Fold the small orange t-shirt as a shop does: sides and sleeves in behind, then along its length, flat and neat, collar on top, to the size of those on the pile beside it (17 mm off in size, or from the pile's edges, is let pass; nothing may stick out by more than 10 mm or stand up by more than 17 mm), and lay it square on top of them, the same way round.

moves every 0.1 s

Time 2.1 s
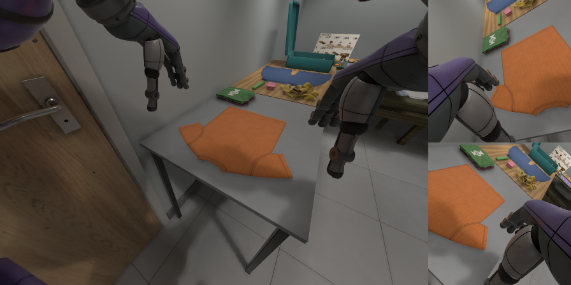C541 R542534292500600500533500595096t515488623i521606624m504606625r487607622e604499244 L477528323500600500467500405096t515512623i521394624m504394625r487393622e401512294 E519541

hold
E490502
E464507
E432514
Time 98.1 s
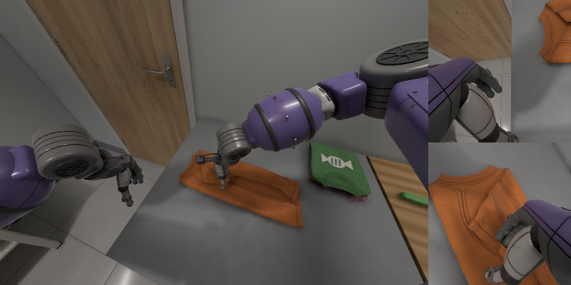C547 R507615311507593463483537591045t515517624i521577625m504577626r487577621e575525308 L442600296507594466518466408069t515495625i521411625m504411625r487410621e385553242 E489547

R502500486e504502499
R502500487e503502499
R503501488e502499500
R504500490
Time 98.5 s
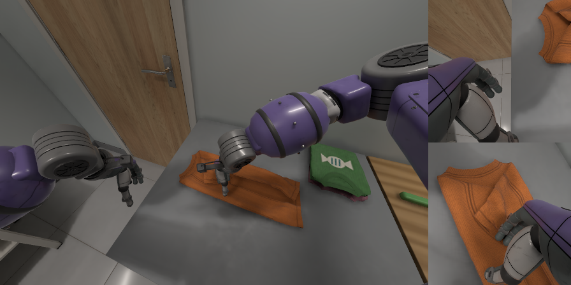C547 R508615306507593463483537591045t515517624i521577625m504577626r487577621e576525307 L442599296507594466518466408069t515495625i521411625m504411625r487410621e385553241 E489547

R505500492
R506498495
R508496496501500500500
R509491499503499501500
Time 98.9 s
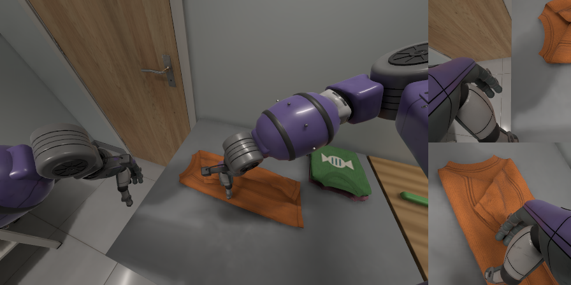C547 R511613304507593465483536592045t515517624i521577625m504577626r487577621e579525306 L442599296507594466518466408069t515495625i521411625m504411625r487410621e385553242 E489547

R511483500504499501500
R512478500505499501500
R513476502506498501500
R515476503506497501500
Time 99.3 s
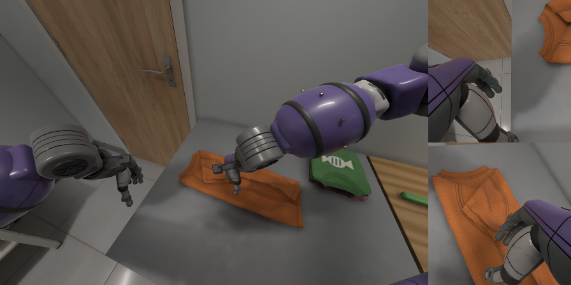C547 R515605305506596471481529594045t515517624i521577625m504577626r487577621e586520302 L442599296507594466518466408069t515495625i521411625m504411625r487410621e385553242 E489547

R517477504506497501500
R519478505506497501500t500501500i500499500m500499500r500499500
R522478507506496501500e534497474
R526476510506496502500r500498500e539503466
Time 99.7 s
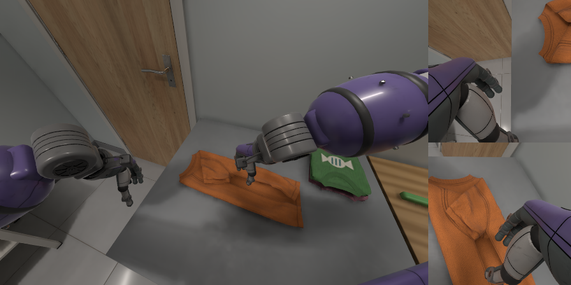C547 R525594308505598482474519595044t515518624i521576625m504576626r487577621e599517293 L442599297507594467518466408069t515495625i521411625m504411625r487410621e385554242 E489547

R527476511505495502500i500499500m500499500r500499500
R526478510505495501500r500499500
R524479511505496501500t501505500i500497500m500498500
R520483509504496501500t500501500i500499500r500499500
